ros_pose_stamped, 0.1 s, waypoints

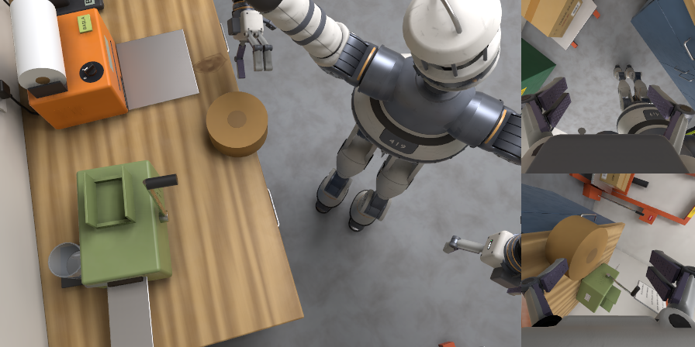R 125 -397 1018, 74 53 -41, 8 54 84, 120. L 329 220 1145, 0 0 -100, 0 -100 0, 120. Camera 613 -91 1990, -27 -15 -95, -50 87 0
right_pose: {position: {x: 0.1249, y: -0.3967, z: 1.0178}, orientation: {x: 0.226, y: 0.809, z: 0.423, w: 0.339}}
right_gripper: {position: 0.1200}
left_pose: {position: {x: 0.3287, y: 0.2205, z: 1.1447}, orientation: {x: 1.000, y: 0.001, z: 0.001, w: 0.001}}
left_gripper: {position: 0.1200}

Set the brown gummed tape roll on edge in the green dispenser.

right_pose: {position: {x: 0.1281, y: -0.3545, z: 0.9549}, orientation: {x: 0.331, y: 0.681, z: 0.540, w: 0.367}}
left_pose: {position: {x: 0.3292, y: 0.2204, z: 1.1439}, orientation: {x: 1.000, y: 0.001, z: 0.001, w: 0.000}}
